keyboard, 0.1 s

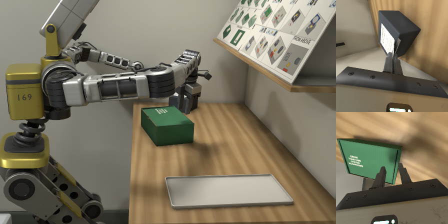R 77 430 1354, -7 98 21, 61 21 -76, 35. L 31 484 1842, 85 53 1, -51 80 31, 2. Base. Camera 1356, 1 31 95, 100 -3 0

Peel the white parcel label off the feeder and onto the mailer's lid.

L> z2
